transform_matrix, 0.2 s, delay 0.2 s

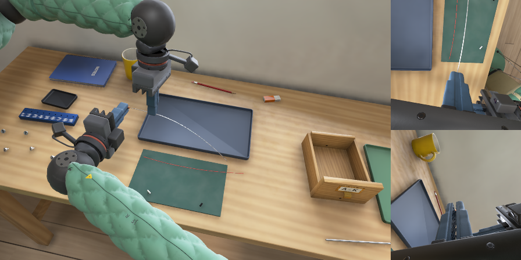R 572 279 182, 70 71 -11, 8 8 99, 4. L 636 235 196, -14 -15 -98, -69 -69 21, 0. Camera 498 -210 678, 33 55 -77, 89 -46 5
right matrix: -0.711 0.076 0.700 0.572 0.704 0.075 0.707 0.279 0.001 0.994 -0.107 0.182; gripper: 0.004
left matrix: 0.709 -0.690 -0.142 0.636 -0.705 -0.693 -0.150 0.235 0.005 0.207 -0.978 0.196; gripper: 0.000

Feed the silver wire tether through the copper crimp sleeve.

right matrix: -0.711 0.076 0.699 0.572 0.704 0.075 0.707 0.279 0.001 0.994 -0.107 0.182; gripper: 0.006
left matrix: 0.709 -0.690 -0.142 0.634 -0.705 -0.693 -0.150 0.236 0.005 0.207 -0.978 0.195
